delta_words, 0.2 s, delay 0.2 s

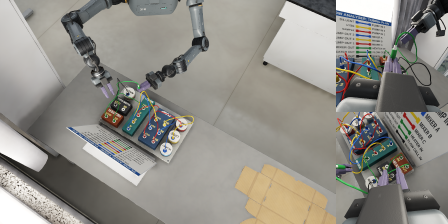R -264 1289 703, 35 81 -47, -80 0 -60, 24. L -106 1325 759, -80 0 -60, -60 1 80, 4. Base. Camera 2249, 4 91 42, 100 -4 0

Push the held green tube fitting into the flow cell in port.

R right 66 up 47 away 50 tipaway 1 tipleft 1 L down 1 close 4 B500500500
